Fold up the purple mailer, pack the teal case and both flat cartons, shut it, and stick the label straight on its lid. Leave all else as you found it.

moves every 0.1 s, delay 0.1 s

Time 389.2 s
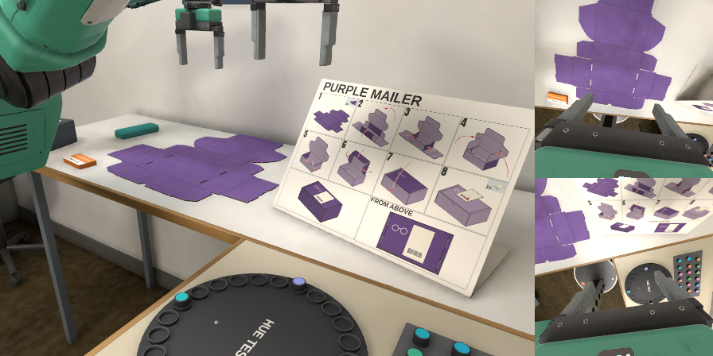C522 R511517411499600500581501441110e491463321 L461530504499600500580501441110e374495539

hold
hold
hold
hold
hold
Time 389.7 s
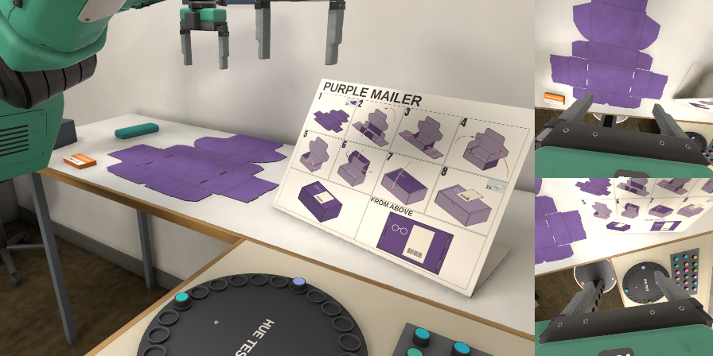C522 R512517409499600500580501440110e492463317 L463530502500600500580500440110e379495537

hold
hold
hold
hold
hold
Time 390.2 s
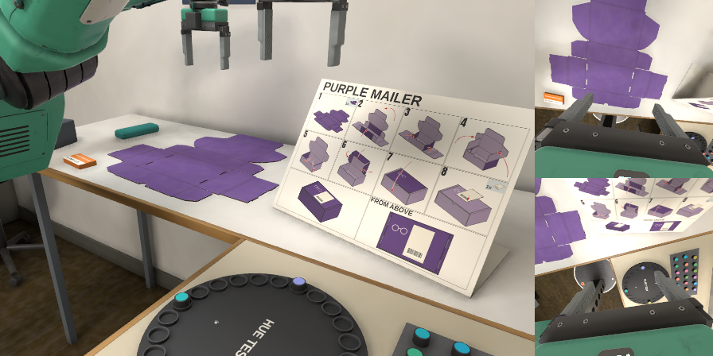C522 R513517408499600500580501440110e492464317 L463530502500600500580500440110e379495537

hold
L499499498
L499500496498498499500
L499500492495497498500e498500501
L500500488492495497500e496498502
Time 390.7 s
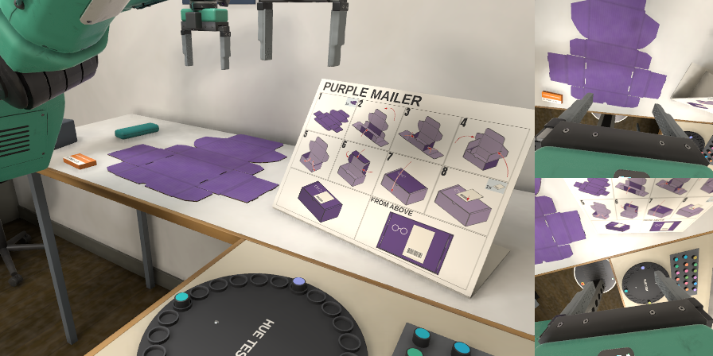C522 R513517408499600500580501440110e492464317 L464531501500600498581499441110e379495537

L501499483489493497500e496498502
L502499479486490497500e496498502
L502498475484488497500e494498503
L503495471481485497500e491496504
L503491468477483498500e491496504
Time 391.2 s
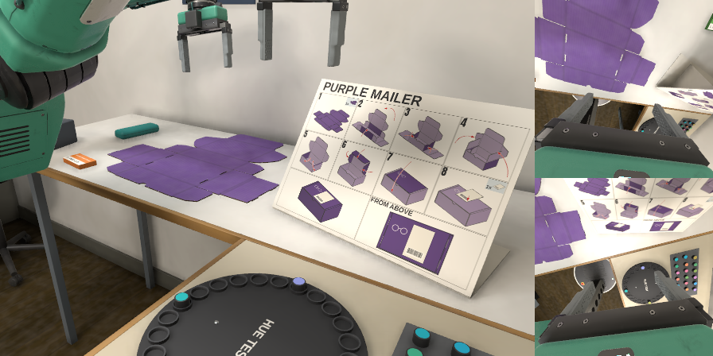C522 R513517408499600500580501440110e492464317 L465530490507597476589483458110e376494538

L504486467474480500500e489498505
L505481466471477502500e489498505
L507475467468474504500e486498506
L509470471465472506500e485497506
L511465476462469509500e485497506
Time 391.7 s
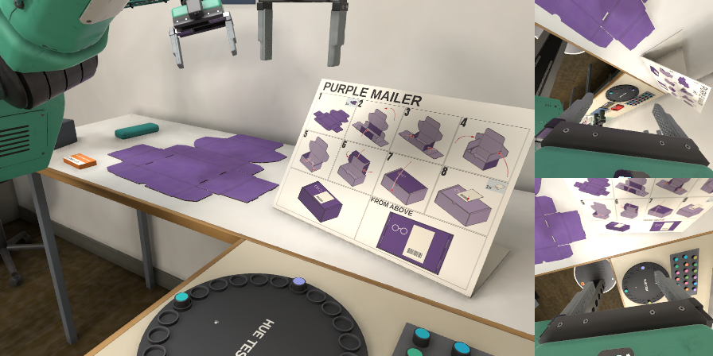C522 R513517408499600500580501440110e492464317 L468522473522575438597478508110e370491541

L514460484459467513500e484497506
L517458494457466516500e483498506
L520458506454465519500e482498506
L522460519452464522500e482499506
L523466532450463524500e480498506
